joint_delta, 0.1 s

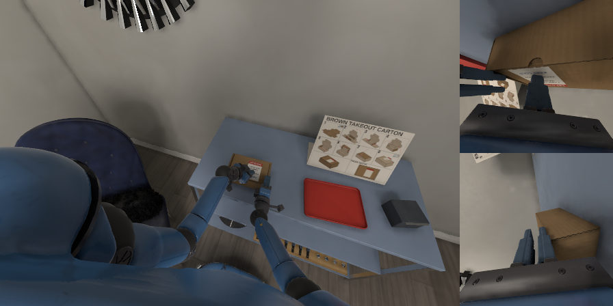R joints -36 9 56 -110 -35 30, 595 4 893, 99 3 -16, -16 -1 -99, 13. L joints -4 7 80 32 -47 -46, 607 91 891, 62 -44 -65, 58 81 1, 0. Torso joints 782. Base. Head 20 52. Camera 95 25 1701, 58 21 -79, 34 -94 0

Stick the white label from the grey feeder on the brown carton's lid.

R502506487504505500503 L497488505489497509520 T499 E500500
